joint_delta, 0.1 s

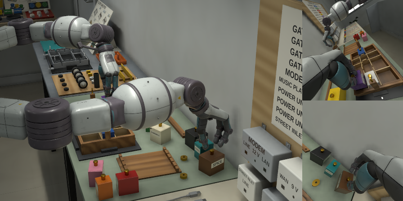R joints 125 46 -97 64 88 -51 10, 981 -393 961, 0 0 -100, 98 17 0, 31, tips 22 32 153, 33 84 154, 9 84 154. L joints 122 46 -86 96 111 -64 -33, 739 92 995, -4 0 -100, -17 99 1, 7, tips 21 -42 153, 34 -68 155, 9 -69 155. Torso joints 376. Base. Camera 363 -1605 1708, 29 87 -40, 95 -32 -2

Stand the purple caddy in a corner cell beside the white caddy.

R500500500499500500499499t500500500i500500500m500500500 L492501499502494506498493t500495498i499503499m500502499 B500500500
